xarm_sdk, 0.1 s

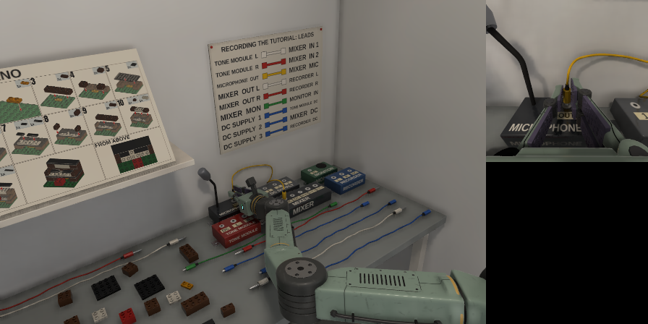R 1032 -95 79, 96 -20 -18, -21 -98 0, 13. Base. Camera 226 595 706, 66 -61 -43, -70 -71 -8
arm.set_servo_cartesian([1031.5, -94.5, 79.4, 178.4, -79.7, -10.4])
arm.set_gripper_position(92)
base.move(0.0, 0.0, 0.0)

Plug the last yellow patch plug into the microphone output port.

arm.set_servo_cartesian([1032.4, -94.9, 64.4, 178.5, -77.8, -10.9])
arm.set_gripper_position(51)
base.move(0.0, 0.2, 0.0)
